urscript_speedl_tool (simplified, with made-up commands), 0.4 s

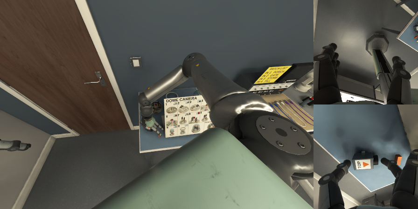R -56 724 354, 1 100 0, 92 -1 -39, 73, tips 0 -46 145, 23 101 131, 0 44 146, -23 102 129. L -426 290 48, 0 100 0, 86 0 52, 126, tips 0 76 145, 23 -74 147, 0 -74 147, -23 -74 147. Base. Camera 756, 0 78 62, 100 0 0

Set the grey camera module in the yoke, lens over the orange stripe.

right: speedl(in_tool([0.000, 0.001, 0.003, 0.00, 0.00, 0.00]), a=5)
right: rq_move(120)
right: set_thumb([0.000, 0.011, -0.002])
right: set_index([0.000, 0.000, 0.000])
right: set_middle([0.000, -0.015, 0.001])
right: set_ring([0.000, 0.000, 0.000])
left: speedl(in_tool([0.000, 0.001, 0.000, 0.00, 0.00, 0.00]), a=5)
left: rq_move(0)
left: set_thumb([0.000, 0.000, 0.000])
left: set_index([0.000, 0.000, 0.000])
left: set_middle([0.000, 0.000, 0.000])
left: set_ring([0.000, 0.000, 0.000])
set_base([0.000, 0.000, 0.000])
